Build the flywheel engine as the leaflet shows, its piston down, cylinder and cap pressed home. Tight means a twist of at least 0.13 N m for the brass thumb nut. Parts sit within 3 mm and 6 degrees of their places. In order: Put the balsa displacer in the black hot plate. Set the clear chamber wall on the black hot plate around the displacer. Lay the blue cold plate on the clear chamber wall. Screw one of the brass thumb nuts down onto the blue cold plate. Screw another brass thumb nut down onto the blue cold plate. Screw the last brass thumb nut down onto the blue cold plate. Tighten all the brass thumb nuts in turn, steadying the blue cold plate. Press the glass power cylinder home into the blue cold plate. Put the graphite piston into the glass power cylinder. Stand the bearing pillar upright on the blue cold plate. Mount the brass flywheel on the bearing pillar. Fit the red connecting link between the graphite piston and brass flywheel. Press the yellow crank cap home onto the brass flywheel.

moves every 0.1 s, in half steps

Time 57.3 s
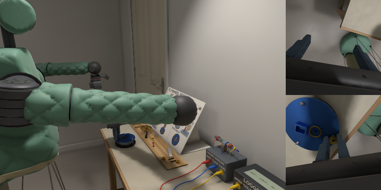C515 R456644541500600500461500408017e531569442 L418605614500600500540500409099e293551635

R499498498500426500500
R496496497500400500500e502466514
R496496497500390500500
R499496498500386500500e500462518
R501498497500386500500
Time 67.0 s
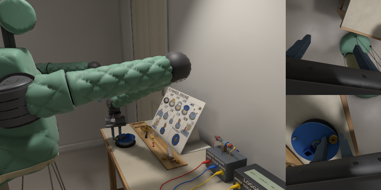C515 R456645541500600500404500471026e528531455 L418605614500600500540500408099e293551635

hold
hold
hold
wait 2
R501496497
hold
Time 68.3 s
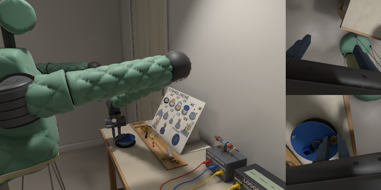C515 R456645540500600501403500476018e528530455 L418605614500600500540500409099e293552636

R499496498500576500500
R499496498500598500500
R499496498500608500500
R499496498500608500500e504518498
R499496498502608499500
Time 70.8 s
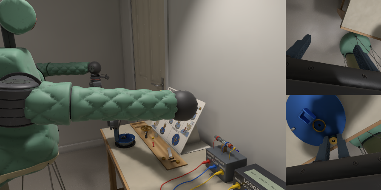C515 R456645540500600500486500401017e532565442 L418605614500600500540500409099e293551635

R499496498500592500500
R499496498500546500500
hold
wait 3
R499496498500500500510
R499496498500500500508
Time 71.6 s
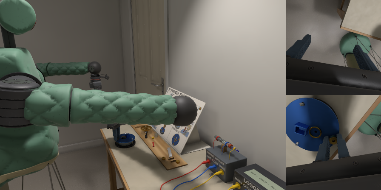C515 R456645540500600500456500410017e531570441 L418605614500600500540500408099e293551635

hold
hold
R498498496
hold
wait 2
R507476492500488500500
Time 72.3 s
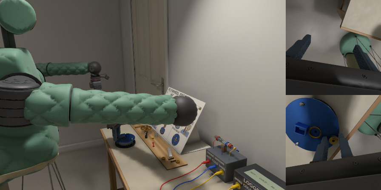C515 R456645540500600500457500410025e531570441 L418605614500600500540500409099e293551635

R516458486500476500500e511464486
R528464476502460499500e511458477
R536486468500444500500
R541494465500436500500
R544494466500436500500
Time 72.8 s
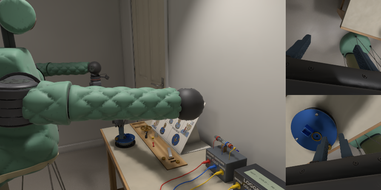C515 R465639534500600500502500400025e535561433 L418605614500600500540500408099e293551635

R544494466500436500500
R541496465500438500500
R541496465500438500500e508474461
R540494468500438500500e507472463
R542494467502436499500e505476460
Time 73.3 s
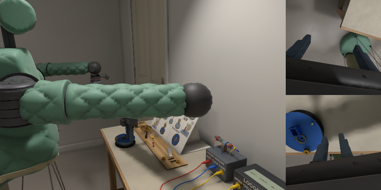C515 R477638525500600500558500418025e538553420 L418605614500600500540500409099e293552635

R541494465502438499500
R541494465500438500500
R539496466500440500500
R536496472500446500500
R532494474499450498500
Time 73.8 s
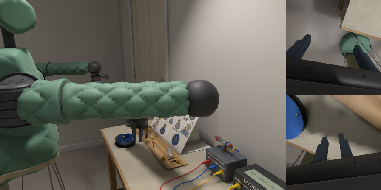C515 R488637517500600500592500460025e539548407 L418605614500600500540500409099e293551635

R536494472499446498500e501482473
R540494468500442500500e500482467
R541494465500440500500e500486462
R541496465500438500500e499484461
R539496466500438500500
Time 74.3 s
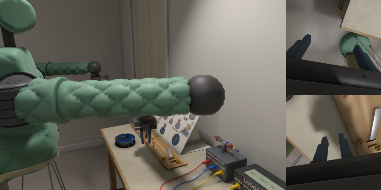C515 R499637509500600500599500515025e539543397 L418605614500600500540500408099e293551635

R541496465500436500500
R544492466502436499500
R544494466500436500500
R541496465500436500500e495484471
R541496465500436500500e494486474
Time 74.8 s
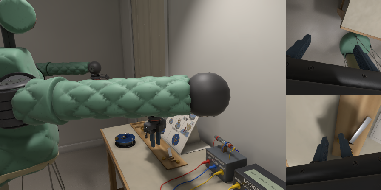C515 R511636500500600500573500569025e537539385 L418605614500600500540500409099e293551635

R542498467500438500500
R538506469500442500500
R526520476500458500500
R514534487500476500500
R506524493499490498500
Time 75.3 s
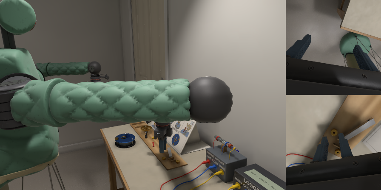C515 R519641495500600500541500591025e536541378 L418605614500600500540500409099e293552635

R501506497
hold
hold
R500516496502500499506
R501534497e503520512
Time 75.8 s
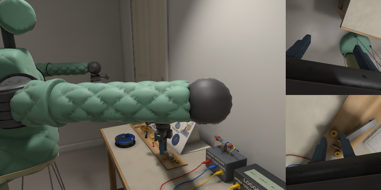C515 R519644495500600500541500591031e536542378 L418605614500600500540500408099e293552635

R501538497e504518518
R499532498
R497526499
R497518499
R499506498
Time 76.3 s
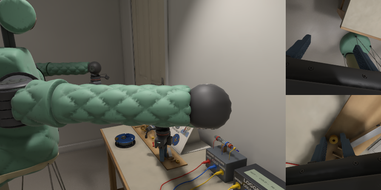C515 R519652495500600500541500591031e537546380 L418605614500600500540500408099e293551635

hold
hold
R499498498500500500469
hold
hold
hold
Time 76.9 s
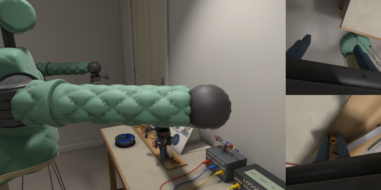C515 R519652495500600500541500591018e537546380 L418605614500600500540500409099e293551635

hold
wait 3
R495474503500494500500
R488454508500484500500
R477458522500466500500
R466476536500448500500
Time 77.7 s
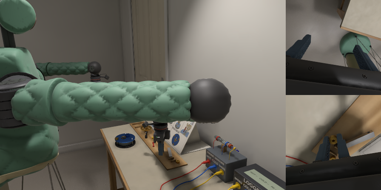C515 R516645499500600500523500597018e537543382 L417605614500600500540500409099e293551635

R461486543500438500500e508490565
R459488544500436500500e507488567
R458486542500438500500
R459486539501438502500
R459488539501438502500
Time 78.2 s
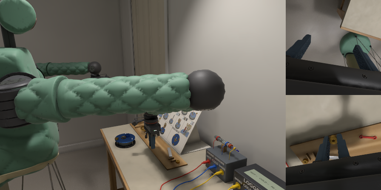C515 R505643510500600500464500593018e539540397 L418605614500600500540500408099e293551635

R460488541500438500500
R461488543500438500500e500492566
R459486544500438500500e499490564
R460486541502438499500e497494563
R460486541502438499500e496494562
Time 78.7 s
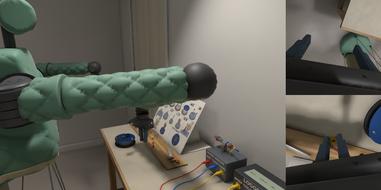C515 R494640523500600500418500557018e538537413 L418605614500600500540500409099e293552635

R460490541500438500500e495500564
R461488540500440500500e494500562
R460486541500438500500e492496563 Le511490506
R460490541500438500500e491500562
R460492541500440500500e489504561 Le508502503
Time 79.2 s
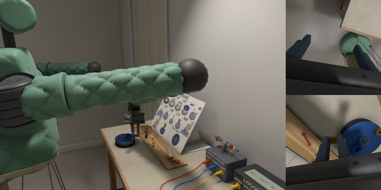C515 R483637534500600500400500503018e536535429 L418605614500600500540500409099e293551635

R463494539502442499500e487502561
R473514526502458499500
R486524513500478500500
R495520503
hold
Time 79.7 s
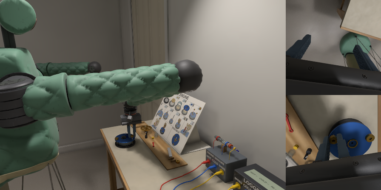C515 R478642540500600500403500476018e534537438 L418605614500600500540500408099e293551635

hold
hold
R496502497505500502500
R497510499508500503500
R499512498
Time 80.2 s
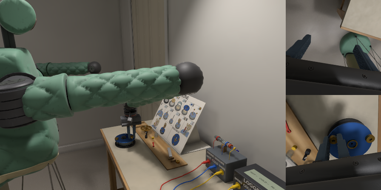C515 R478643540499600503403500476018e535539436 L418605614500600500540500409099e293551635

R499512498
hold
hold
R498500496500520500500
R498500496500544500500
